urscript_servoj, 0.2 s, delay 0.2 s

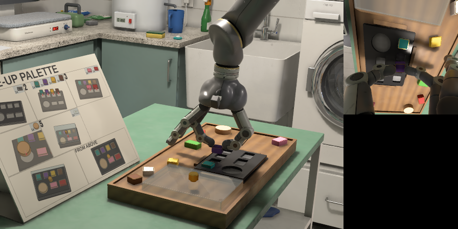R joints 11 36 -11 106 1 43 -37, 576 -179 74, 5 0 -100, 100 -6 5, 18, tips 0 -23 158, 30 110 168, 0 18 160, -30 111 168. Torso joints 804. Camera 312 1123 548, 27 -92 -29, -95 -29 4
servoj([0.1945, 0.6286, -0.1861, 1.8447, 0.0159, 0.7479, -0.6471])
rq_move(224)
set_thumb([0.000, -0.023, 0.158])
set_index([0.030, 0.110, 0.168])
set_middle([0.000, 0.018, 0.160])
set_ring([-0.030, 0.111, 0.168])
set_torso([0.804])

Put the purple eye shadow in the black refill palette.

servoj([0.1441, 0.6507, -0.2113, 1.8499, 0.0482, 0.7243, -0.5238])
rq_move(249)
set_thumb([0.000, -0.021, 0.157])
set_middle([0.000, 0.015, 0.158])
set_ring([-0.030, 0.111, 0.167])
